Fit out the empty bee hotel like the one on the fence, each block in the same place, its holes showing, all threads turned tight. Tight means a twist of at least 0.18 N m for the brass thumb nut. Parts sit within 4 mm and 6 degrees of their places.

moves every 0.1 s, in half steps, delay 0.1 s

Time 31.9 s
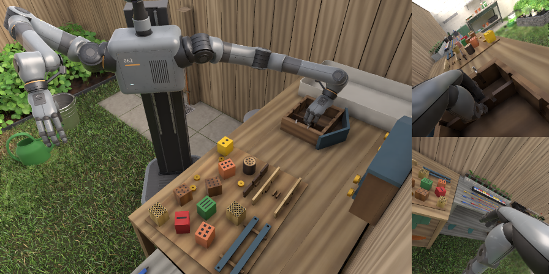C543 R368657432500600500537500407096t517487622i529606623m506607625r482607621e312604531 L605727510489599504570505572001t516463623i524445624m506446624r486457556e550667553

L501502498
hold
hold
L500502500
L500500500
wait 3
L500502500t504474489i499513495m500514493
L500504500t501492498i500504499m500504498
L500506500t500501500i500499500m500499500
Lt500501500i500499500m500499500
L499506502t500501500i500498500m500498500
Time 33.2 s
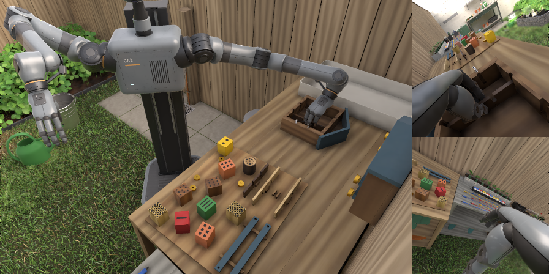C543 R368657432500600500537500407096t517487622i529606623m506607625r482607621e312604531 L605727510489599504570505572005t516466624i524444625m506445624r486457556e550667553

Lt500501500i500498500m500498500
Lt500505500i501494500m500493500r500501502
Lt500506500i501493500m500492500r500502506
Lt500503500i500495500m500494500r500503507
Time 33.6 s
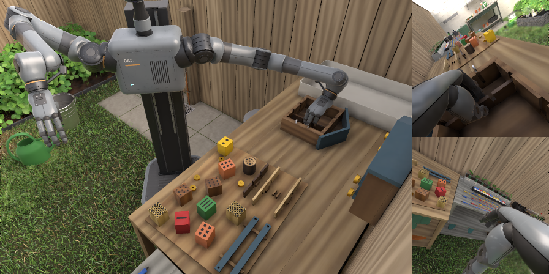C543 R368657432500600500537500407096t517487622i529606623m506607625r482607621e312604531 L605727510489599504570505572010t516468624i525441625m506442625r486457557e550668553

Lr500502506
Lr500500504
Lr500500503
L500496500
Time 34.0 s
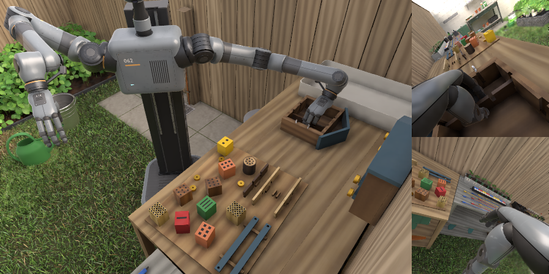C543 R368657431500600500537500407096t517487622i529606623m506607625r482607621e312604531 L605727510489599504570505572018t516471624i525436625m506436625r487460565e550668553

L500482500
L498466499
L497446494500498500500
L491436486500492500500
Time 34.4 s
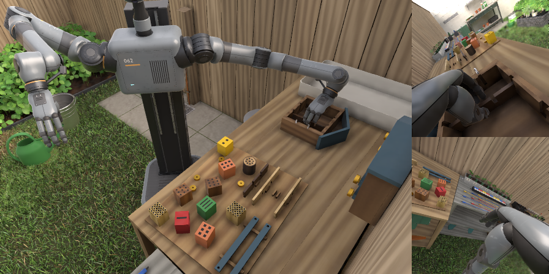C543 R368657431500600500537500407096t517487622i529606623m506607625r482607621e312604531 L605722510489599504569505572018t516471624i525436625m506436625r487460566e550666555

L480436469500480500500
L468448454500468500500
L461468441499464497500
L457484432499464497500e477514535
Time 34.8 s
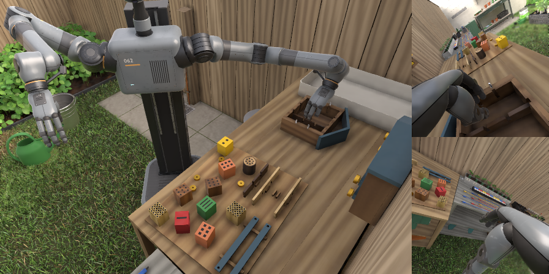C543 R368657432500600500537500407096t517487622i529606623m506607625r482607621e312604531 L600710502490599502556504583018t516471624i525436625m506436625r487460566e546666563

L456494429499464497500e481512528
L454500428500464500500
L454502428498464499500
L453502430499464497500
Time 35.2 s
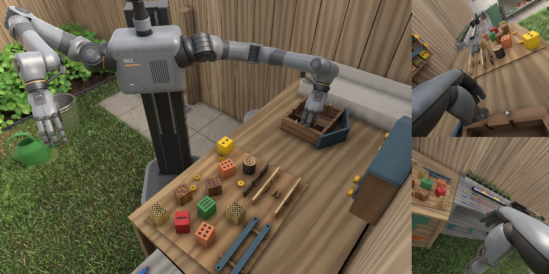C543 R368657431500600500537500407096t517487622i529606623m506607625r482607621e312604531 L591708486491600500532503595018t516471624i525436625m506436625r487460566e542669568

L450502431501464498500
L449502433501464498500
L447502434499464497500
L446500435499464497500
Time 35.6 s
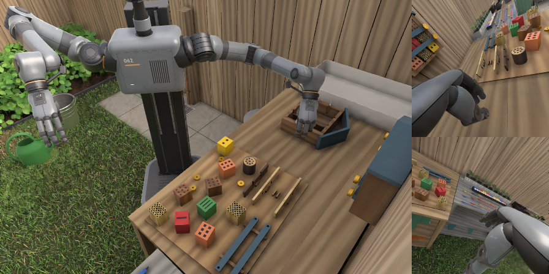C543 R368657432500600500537500407096t517487622i529606623m506607625r482607621e312604531 L581709471494600498506502600018t516471624i525436625m506436625r487460566e541670570

L445500437501464498500
L443500441501464498500
L440500442501464498500
L438500442501462498500
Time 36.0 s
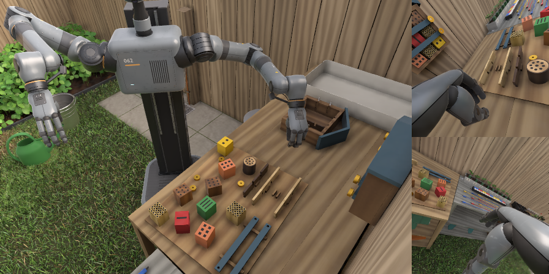C543 R368657432500600500537500407096t517487622i529606623m506607625r482607621e312604531 L569708457496600497479502598018t516471624i525436625m506436625r487460566e542671567

L438500445502462496500
L436500446501464498500
L435500448501464498500
L437500449503464499500
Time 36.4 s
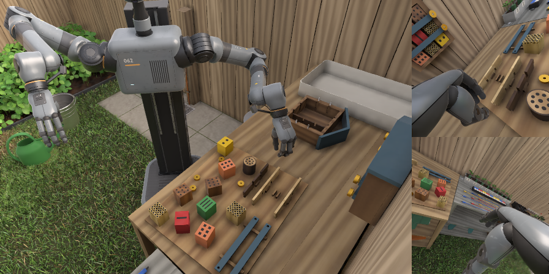C543 R368657432500600500537500407096t517487622i529606623m506607625r482607621e312604531 L555709445498600498454501589018t516471624i525436625m506436625r487460566e546674555

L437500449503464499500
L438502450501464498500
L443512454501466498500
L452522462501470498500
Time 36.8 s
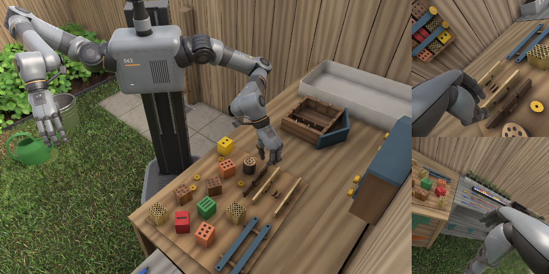C543 R368657431500600500537500407096t517487622i529606623m506607625r482607621e312604531 L541709433500600499432501574018t516471624i525436625m506436625r487460566e548678537

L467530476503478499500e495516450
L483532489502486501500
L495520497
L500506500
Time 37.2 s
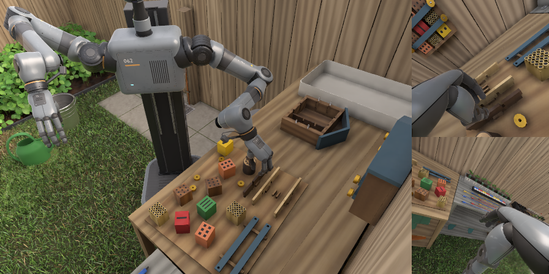C543 R368657431500600500537500407096t517487622i529606623m506607625r482607621e312604531 L535715429500600500422500563018t516471624i525436625m506436625r487460566e547681529

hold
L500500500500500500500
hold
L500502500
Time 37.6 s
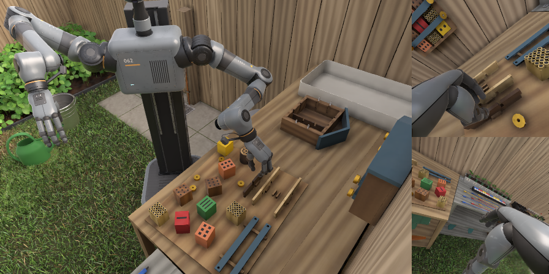C543 R368657431500600500537500407096t517487622i529606623m506607625r482607621e312604531 L535716429500600500422500563018t516471624i525436625m506436625r487460566e547681529

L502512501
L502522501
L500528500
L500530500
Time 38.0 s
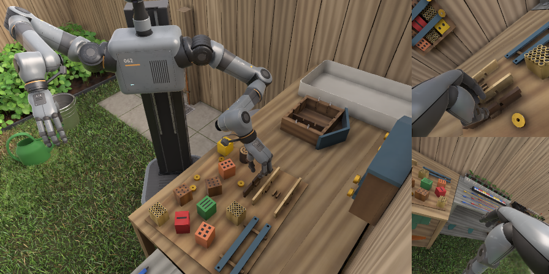C543 R368657432500600500537500407096t517487622i529606623m506607625r482607621e312604531 L535718429500600500422500563018t516471624i525436625m506436625r487460566e546681530

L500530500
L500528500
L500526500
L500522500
